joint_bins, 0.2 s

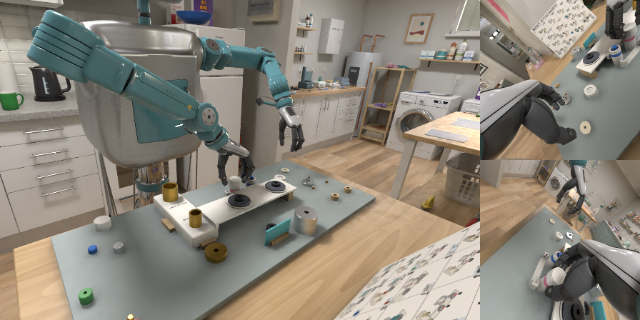R joints 99 16 -121 100 72 -23 24, 420 44 88, 1 2 -100, 30 95 2, 42, tips 16 19 125, 24 75 126, 7 75 126. L joints 49 89 -66 129 51 -42 41, 397 342 122, 2 0 -100, -97 26 -2, 52, tips 15 -13 124, 24 -80 125, 6 -80 126. Torso joints 372. Base. Camera 898 -439 436, -63 67 -39, 71 70 5

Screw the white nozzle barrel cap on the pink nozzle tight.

118 132 142 114 195 118 30 111 128 128 128 128 128 128 128 128 128 128 128 128 128 128 127 128 139 128 128 128 128 128 128 128 128 128 128 128 128 128
